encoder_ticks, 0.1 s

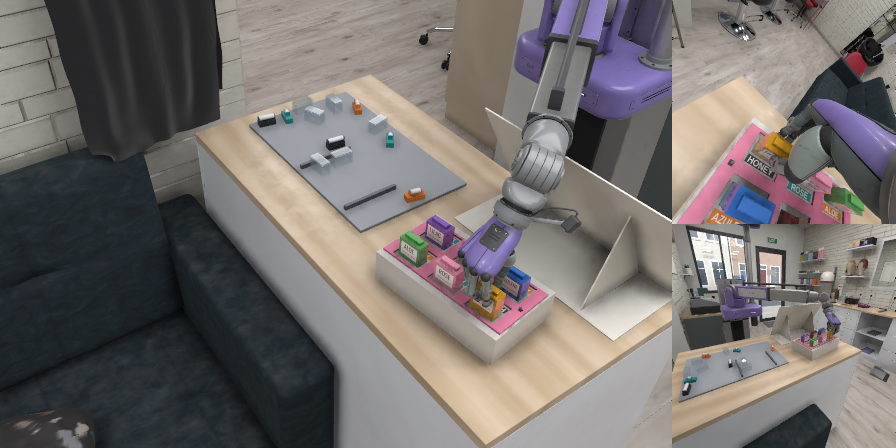R joints -34 90 260 -16 -63 31, 755 434 996, -10 -2 -99, 99 11 -11, 21, tips 15 27 122, 24 63 123, 7 63 123, -8 29 64, -17 31 56. Torso joints 709. Base. Camera 1454 959 1869, -44 -61 -65, -82 58 1
1666,3072,260,1869,1332,2401,21,15,27,122,24,63,123,7,63,123,-8,29,64,-17,31,56,709,0,0,2048

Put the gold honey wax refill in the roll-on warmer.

1666,3065,259,1867,1339,2402,6,15,42,117,23,55,121,6,54,119,-8,29,63,-16,31,57,709,0,0,2048
